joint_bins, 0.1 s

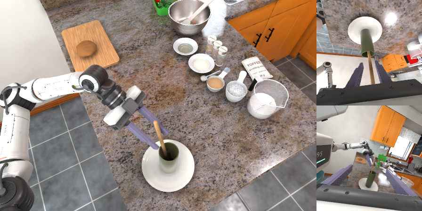R joints 27 29 6 138 -79 74 -22, 344 -60 293, 20 98 -7, 97 -19 16, 128. L joints 75 81 -52 115 -61 64 154, 457 225 220, 40 -68 -62, 87 50 0, 45. Torso joints 357. Camera 346 -15 834, 23 48 -85, 88 -47 -3

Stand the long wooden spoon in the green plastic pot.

128 128 128 128 128 128 128 255 129 131 129 128 131 130 127 89 128
